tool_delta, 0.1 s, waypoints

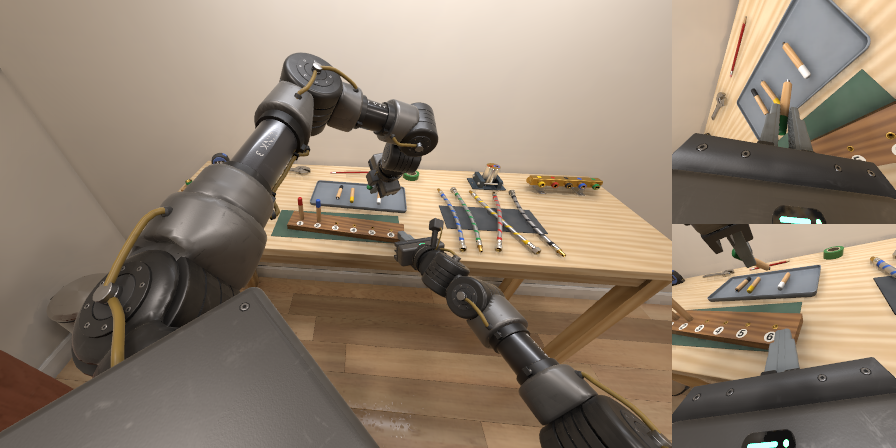R 187 501 537, -20 33 92, 98 0 21, 0. L 115 432 683, -17 78 60, 29 62 -73, 13. Camera 534, 0 65 76, 100 0 0

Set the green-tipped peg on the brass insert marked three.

R493501502500499500500 L457506487490484548495
